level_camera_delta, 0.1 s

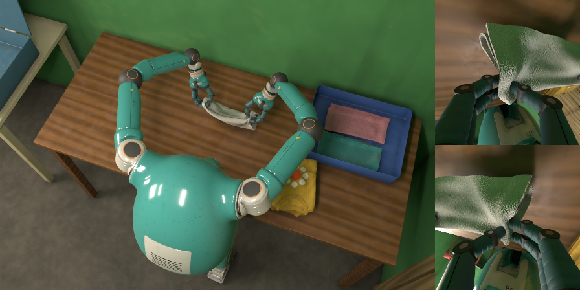R 90 1648 978, -48 84 -24, 82 34 -46, 3, tips 0 -11 143, 12 9 144, -12 10 144. L -111 1651 1056, 21 84 -50, 93 -33 -16, 5, tips 0 11 143, 12 -11 145, -12 -12 145. Base. Camera 1775, -3 89 46, 100 3 0

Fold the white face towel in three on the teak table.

R501506503507500497497t500518491i500487494m500486494 L501506504508500498495t500481490i500514494m500515494 B500500500
